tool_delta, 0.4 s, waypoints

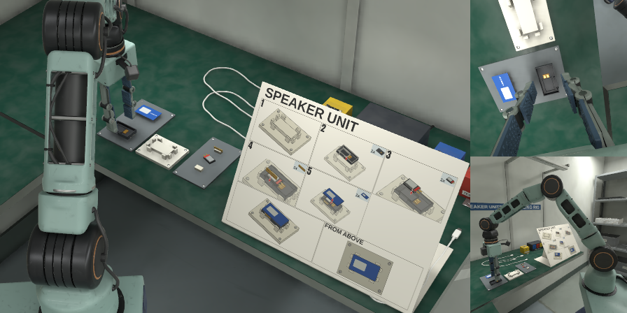R -282 1120 1366, 0 100 0, -59 0 -81, 46. Base. Camera 1179, -1 67 74, 100 2 0

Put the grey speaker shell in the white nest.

R502498523500500502500 B500500500
